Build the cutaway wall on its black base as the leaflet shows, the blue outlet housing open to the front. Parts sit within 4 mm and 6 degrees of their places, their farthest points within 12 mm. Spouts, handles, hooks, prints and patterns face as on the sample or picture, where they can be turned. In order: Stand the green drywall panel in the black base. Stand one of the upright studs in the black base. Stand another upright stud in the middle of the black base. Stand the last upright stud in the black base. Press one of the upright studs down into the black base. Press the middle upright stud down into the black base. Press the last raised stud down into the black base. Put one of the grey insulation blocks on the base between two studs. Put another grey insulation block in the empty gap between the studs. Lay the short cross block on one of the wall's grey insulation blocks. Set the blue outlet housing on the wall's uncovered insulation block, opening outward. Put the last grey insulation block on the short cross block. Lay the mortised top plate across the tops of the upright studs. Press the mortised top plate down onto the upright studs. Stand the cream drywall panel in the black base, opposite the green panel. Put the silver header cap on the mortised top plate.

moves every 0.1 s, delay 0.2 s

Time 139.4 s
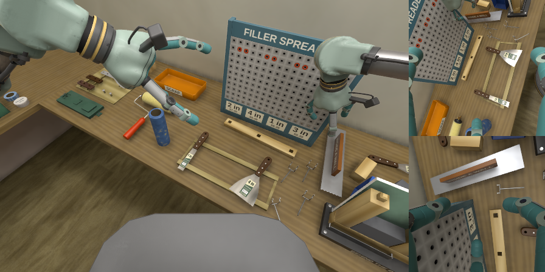C552 R600620355540592499411538475076t500453646i540523646m460523647e618550300 L490567332571567521520510402142t500582647i571459647m429459647e390565309 E500552

R548529478506522506500
R542525483507523507500
R538522487507524507500
R533520491506524507500
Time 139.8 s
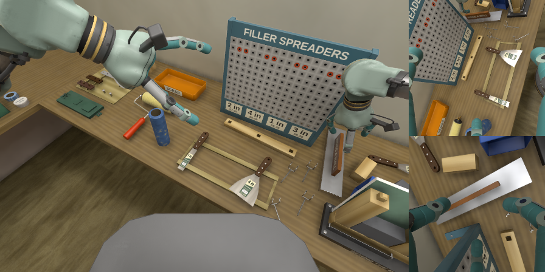C552 R617631348535594495406535495076t500453646i540523646m460523647e627556290 L490567332571567521520510402142t500582647i571459647m429459647e390565309 E500551

R531518494505524506500
R529518495504524506500
R528517497504524506500
R527517498504524506500
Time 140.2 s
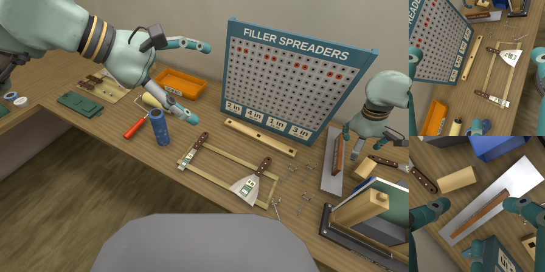C552 R628638344526596493406527521076t500453646i540523646m460523647e631560283 L490567332571567521520510402142t500582647i571459647m429459647e390565309 E500552

R527516499504524505500
R526516499503524505500
R525515499503524505500
R524514500504524505500
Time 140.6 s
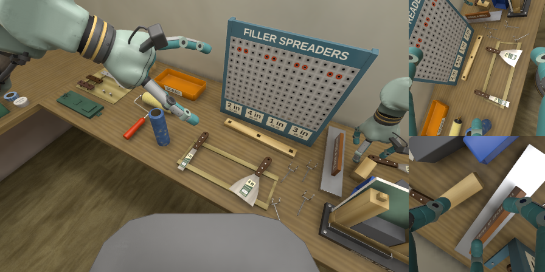C552 R636644344518598491413520546076t500453646i540523646m460523647e632563282 L490567332571567521520510402142t500582647i571459647m429459647e390565309 E500552

R522513500505522505500
R518511500505519504500
R515509499504515503500
hold
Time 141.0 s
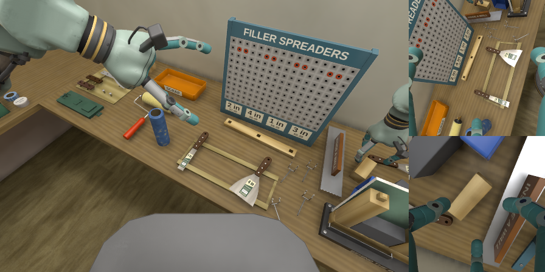C552 R644649344510599491427513567076t500453646i540523646m460523647e631566283 L490567332571567521520510402142t500582647i571459647m429459647e390565309 E500552

R504501498501505501500
hold
hold
R499498499
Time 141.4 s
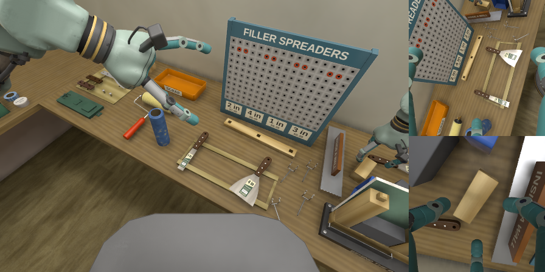C552 R648652344506600493436509576076t500453646i540523646m460523647e630568283 L490567332571567521520510402142t500582647i571459647m429459647e390565309 E500552

hold
hold
R499508499
R499518498t500504500i495497500m505497500
R499527498t500502500i499499500m501499500
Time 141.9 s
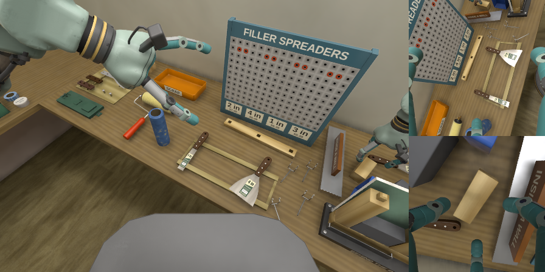C552 R648652344506600493437509577076t500453646i540523646m460523647e630568283 L490567332571567521520510402142t500582647i571459647m429459647e390565309 E500552

R499530498t500504500i496497500m505497500
R499527498t500500501i501501500m499501500
R500523497t500499500i501501500
R499519498m498501500
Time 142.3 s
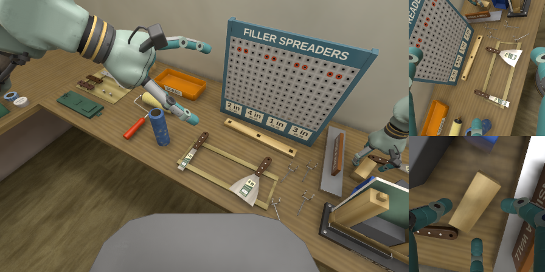C552 R648660344506600493437509577070t500456646i537521646m463521647e628572285 L490567332571567521520510402142t500582647i571459647m429459647e390565309 E500552

R500516497
R499510498
R499505498
hold
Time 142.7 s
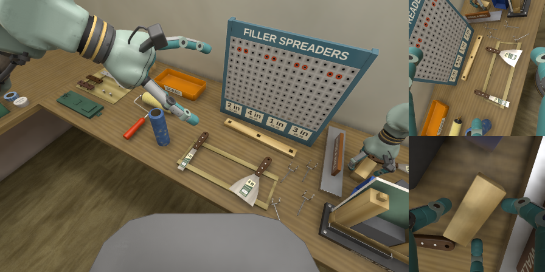C552 R648667344506600493437509577073t500455646i538522646m462522647e626576287 L490567332571567521520510402142t500582647i571459647m429459647e390565309 E500552

Rt500504500i497498500m504498500
Rt500512500i490494500m510494500
Ri490494500m510494500
Rt500512500i490494500m510494500
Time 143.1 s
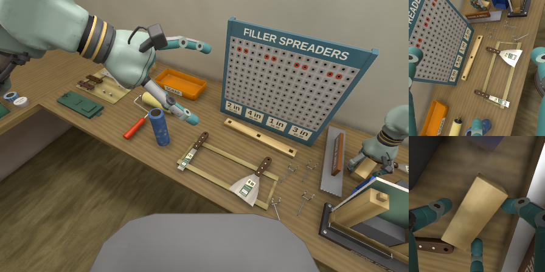C552 R648668344506600493437509577070t500457646i537522646m463521647e625578287 L490567332571567521520510402142t500582647i571459647m429459647e390565309 E500552

Rt500501499i497498499m503498499
Rt500504498i496496498m505496498
Rt500508497i493494497m508493496
Rm506494497
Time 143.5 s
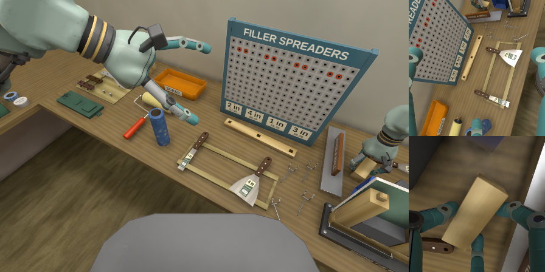C552 R648668344506600493437509577052t500464647i528518646m472517647e625578287 L490567332571567521520510402142t500582647i571459647m429459647e390565309 E500552

Rt500510498i492494497m508494497
Rt500511498i494494498m506495498
Ri496494499m505494499
Rt500510498i496495499m504494499
